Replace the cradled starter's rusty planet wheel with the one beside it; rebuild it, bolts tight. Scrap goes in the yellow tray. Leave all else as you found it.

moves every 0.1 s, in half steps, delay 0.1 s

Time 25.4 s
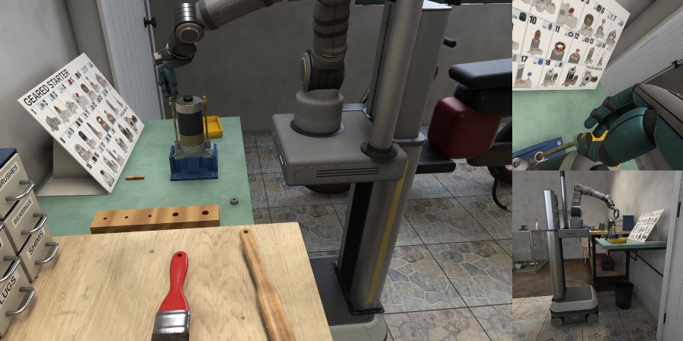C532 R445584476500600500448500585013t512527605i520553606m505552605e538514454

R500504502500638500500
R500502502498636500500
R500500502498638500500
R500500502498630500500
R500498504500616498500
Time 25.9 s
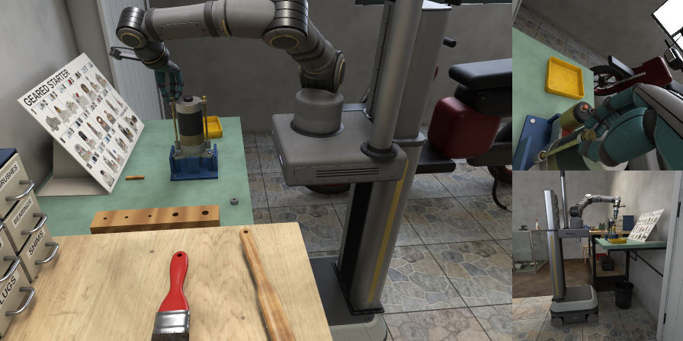C532 R444585475499600500552500586013t512527605i520553606m505552605e514533441

R502500504498604498500e425522551
R500498502498578500500m501501500e451494556
R500498502498546500500
hold
Rm500501501
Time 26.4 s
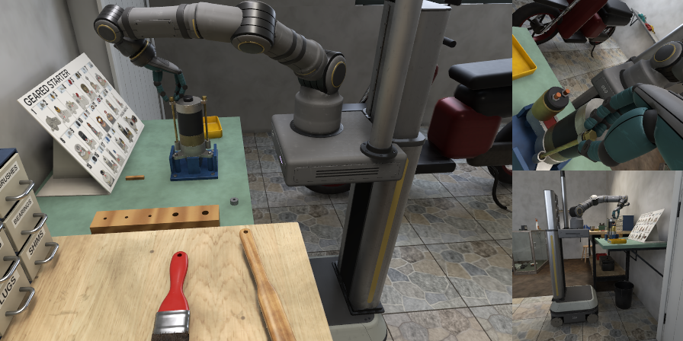C532 R444585476501600500592499538013t512526605i520552605m506553605e498538451

hold
Ri500502500
Rt500505500i500495500m500495500
Ri500495500
Rt500505500m500494500
Rt500504500i500494500m500495500
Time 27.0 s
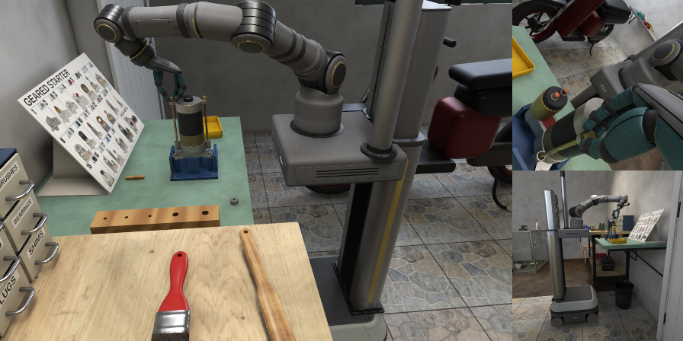C532 R444585476501600500592500538007t512529605i520548606m506549605e498538451

Rt500504499i500498499m500498499
R500500502t501510496i499496498m499496497
Rt502516494i498494497m499494496
Rt502517493m499492496
R500498502500474502500i498493497
